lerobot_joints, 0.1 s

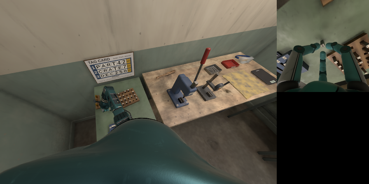R joints -37 28 63 38 -101 74, 395 315 63, 5 2 -100, 83 -56 3, 20, tips 0 -18 152, 16 9 153, -16 9 152. Torso joints 827. Base. Camera 99 9 858, 53 7 -84, 12 -99 0
{"j1.pos": -36.7, "j2.pos": 27.7, "j3.pos": 63.3, "j4.pos": 37.5, "j5.pos": -100.9, "j6.pos": 73.6, "grip.pos": 14, "thumb_x.pos": 0.0, "thumb_y.pos": -18.2, "thumb_z.pos": 152.2, "index_x.pos": 16.0, "index_y.pos": 9.2, "index_z.pos": 152.5, "middle_x.pos": -16.3, "middle_y.pos": 9.4, "middle_z.pos": 152.4, "t1.pos": 826.9, "forward.pos": 0.0, "left.pos": 0.0, "turn_left.pos": 0.0}

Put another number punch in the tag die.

{"j1.pos": -36.7, "j2.pos": 27.6, "j3.pos": 61.7, "j4.pos": 37.3, "j5.pos": -99.6, "j6.pos": 72.5, "grip.pos": 14, "thumb_x.pos": 0.0, "thumb_y.pos": -17.3, "thumb_z.pos": 152.1, "index_x.pos": 16.4, "index_y.pos": 8.8, "index_z.pos": 152.5, "middle_x.pos": -15.8, "middle_y.pos": 8.9, "middle_z.pos": 152.3, "t1.pos": 826.9, "forward.pos": 0.0, "left.pos": 0.0, "turn_left.pos": 0.0}
